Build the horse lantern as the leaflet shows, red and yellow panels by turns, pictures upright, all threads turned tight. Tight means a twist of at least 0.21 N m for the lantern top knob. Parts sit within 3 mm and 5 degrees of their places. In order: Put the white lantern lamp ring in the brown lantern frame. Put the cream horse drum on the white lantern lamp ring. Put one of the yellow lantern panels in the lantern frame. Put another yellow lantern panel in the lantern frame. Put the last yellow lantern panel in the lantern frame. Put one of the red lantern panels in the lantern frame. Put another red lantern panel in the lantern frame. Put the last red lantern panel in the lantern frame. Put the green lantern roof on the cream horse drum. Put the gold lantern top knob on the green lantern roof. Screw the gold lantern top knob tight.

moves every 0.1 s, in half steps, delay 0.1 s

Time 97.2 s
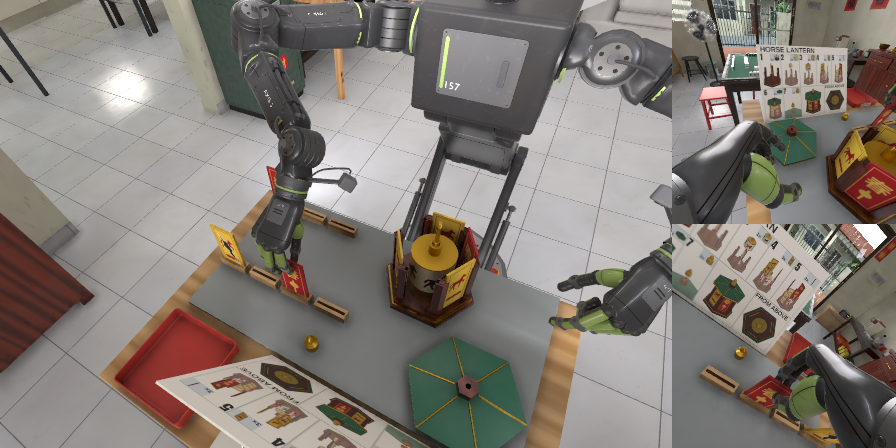C550 R466655351496600492449491415008t515534624i523557626m506557625r490540566l478539559e455586446 L580647319445577532551500586034t515487624i515420625m506456574r490460566l479461560e680619369

Rt500504500m500495500
Rt500502500
Rt500504499i499497499m500499499
R499494504t501509497i499496498m500498498r500500498l501500498
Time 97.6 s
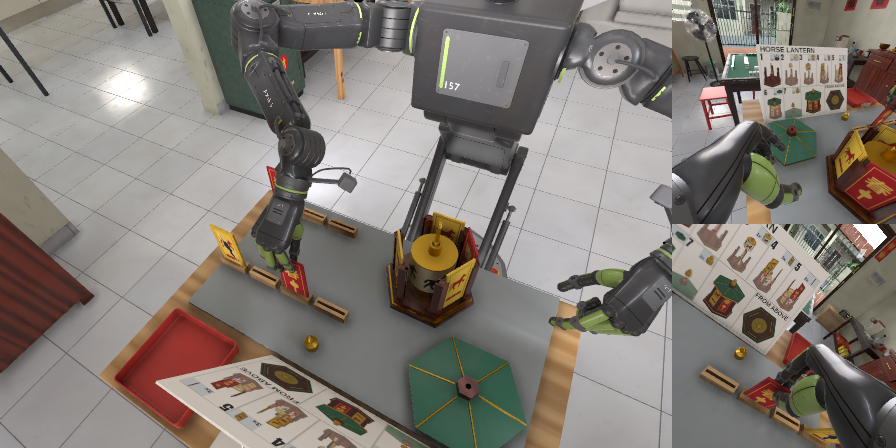C550 R466655351496600492449491415002t515536625i524552626m506552626r490540566l478539559e455586446 L580647319445577532551500586034t515487624i515420625m506456574r490460566l479461560e680619369

R500472502t501512495i499495497m500496497r500500497e504482501
R504444501t501511496l501500497e505468505
R525426497t501511497i498493498m499494498r500500497e510462499
R549420492t501511497r500500497l501500498e518460486
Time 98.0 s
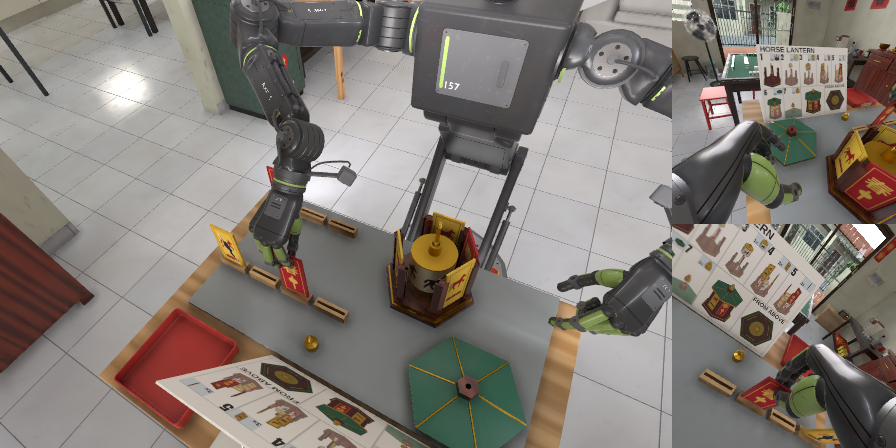C550 R466649351496600492448491415000t515538624i524552625m507553625r490540563l479539557e456582447 L579647319445577532551500586034t515487624i515420625m506456574r490460566l479461560e680618369

R568422487l500500498e525458475
R577430486m500495497r500500497l500500498e533458466
R581436484502500498500e537458463
R585438485r500501497l500501498
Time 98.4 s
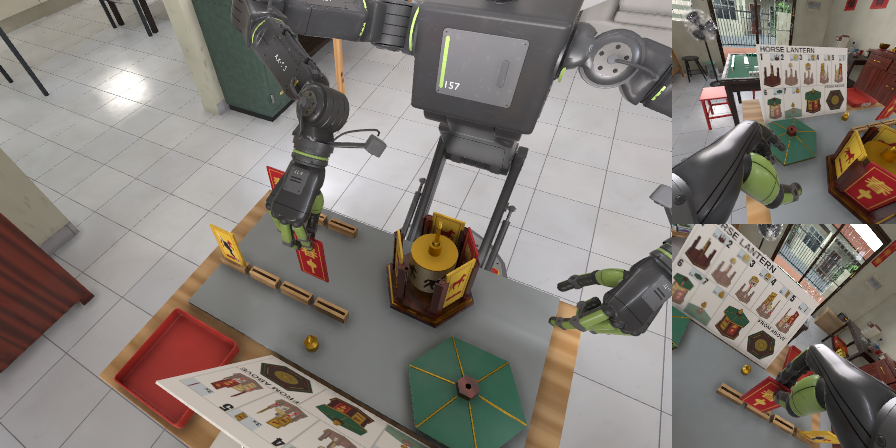C550 R479633349496600492449491415000t515537624i523552626m506552625r490540560l479540555e461573443 L580647319445577532551500586034t515487624i515420625m506456574r490460566l479461560e680618369

R587442485
R587444485502500500500
R589446483r500501499l500501498e556464455
R591448482e560464457
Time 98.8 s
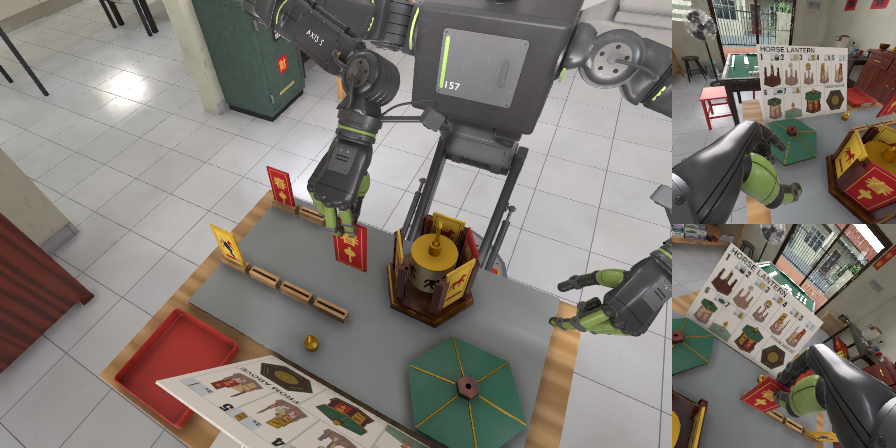C550 R498621345497600493448493415000t515537624i523552626m506552625r490541558l478541553e470566434 L580647319445577532551500586034t515487624i515420625m506456574r490460566l479461560e680618369

R593454482e564472456
R591464484500500498500r499501499e564478456
R577488486
R558508491
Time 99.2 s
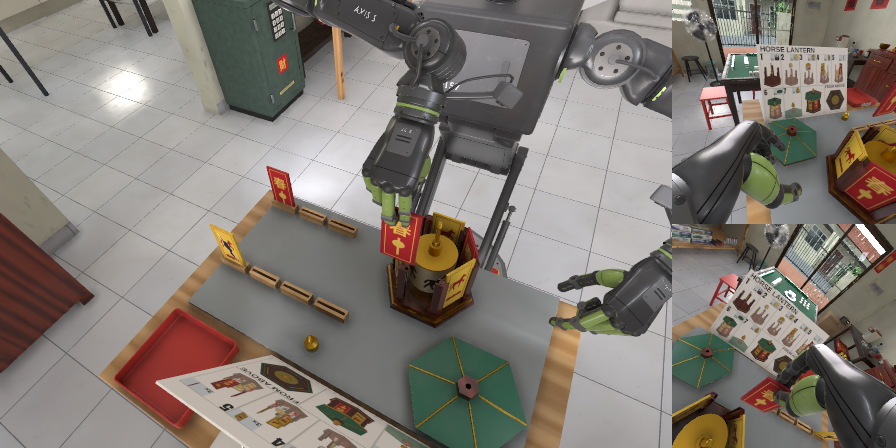C550 R519611340497600494448494415000t515537624i523552626m506552625r490542557l478541551e484559425 L580647319445577532551500586034t515487624i515420625m506456574r490460566l479461560e680619369

R531516498500500500500
R508508501
R497504504
R497502504
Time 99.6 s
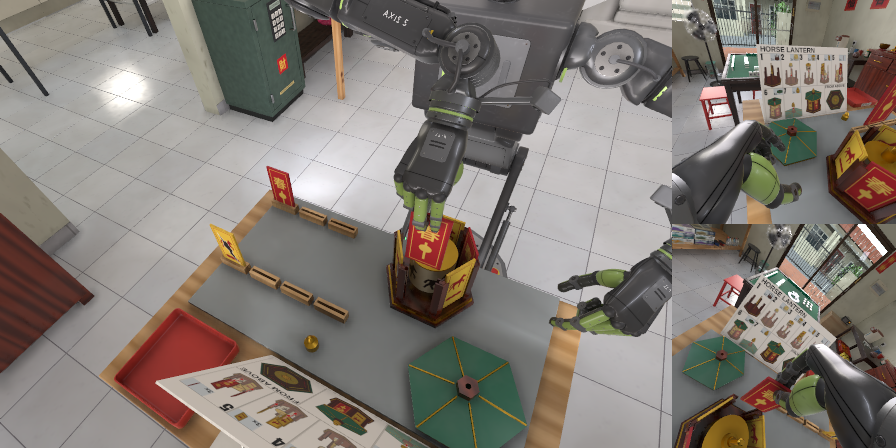C550 R527613339497600494448494415000t515537624i523552626m506552625r490542556l478541551e489559420 L580647319445577532551500586034t515487624i515420625m506456574r490460566l479461560e680618369

hold
hold
hold
R500504502496502497500
R500512502494502497500
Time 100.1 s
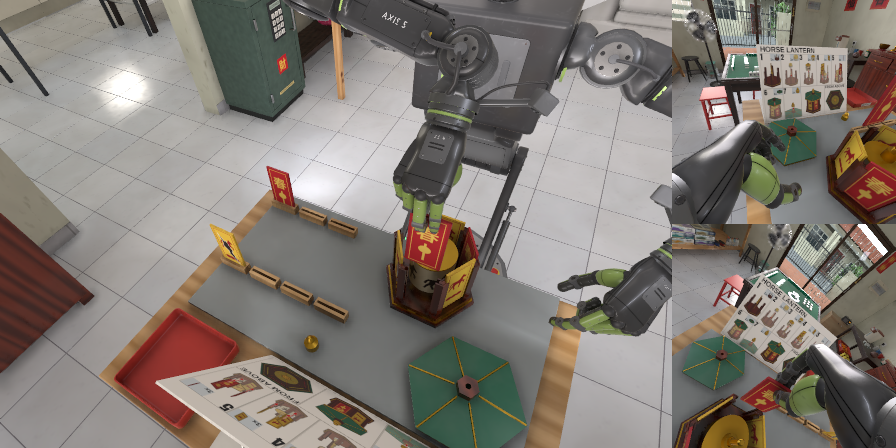C550 R527614339498600494448494415000t515537624i523552626m506552625r490542556l478541551e489559420 L580647319445577532551500586034t515487624i515420625m506456574r490460566l479461560e680618369

R498522502496502497500
R498530502
R500522502
R499510504
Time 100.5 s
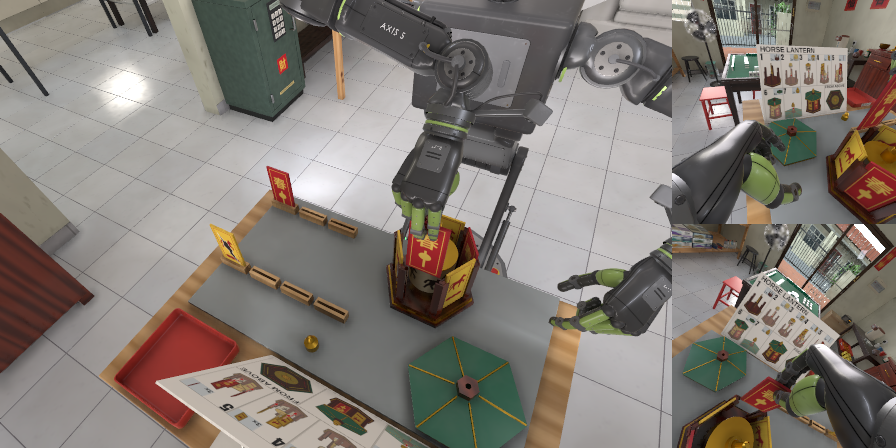C550 R527619338499600492447493415000t515537624i523552626m506552625r490542556l478541551e487562419 L580647319445577532551500586034t515487624i515420625m506456574r490460566l479461560e680618369

R499506504
R499508504
R499510504
R499508504
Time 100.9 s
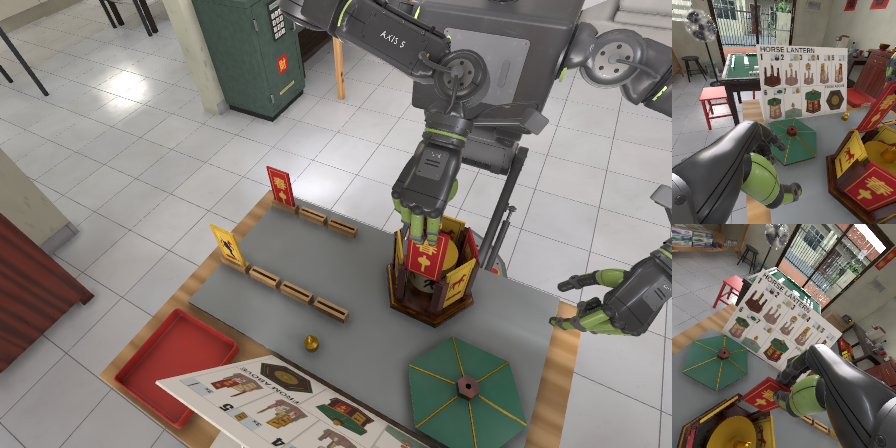C550 R527621338499600492447493415000t515537624i523552626m506552625r490542556l478541551e487563419 L580647319445577532551500586034t515487624i515420625m506456574r490460566l479461560e680618369

R500504502
hold
hold
R499498504
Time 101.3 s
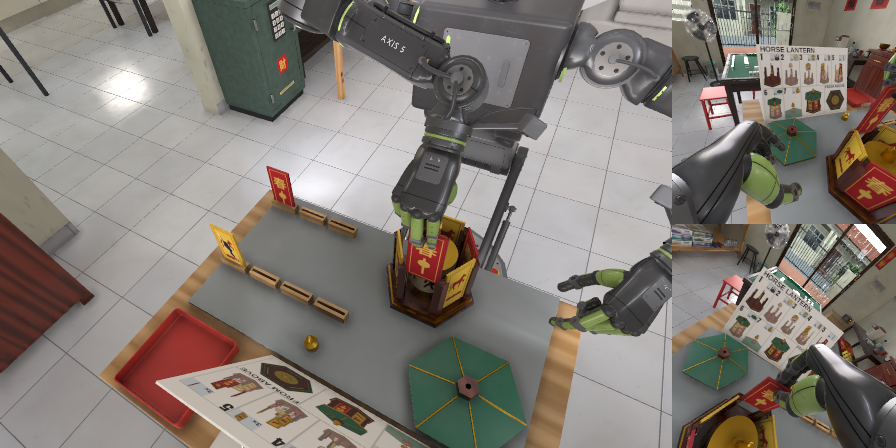C550 R527623338499600492447493415000t515537624i523552626m506552625r490542556l478541551e487564418 L580647319445577532551500586034t515487624i515420625m506456574r490460566l479461560e680618369

R499502504e504496501
R497526504e503506494
R499554504e502522486
R500576502e499536480
R498584502e501542476
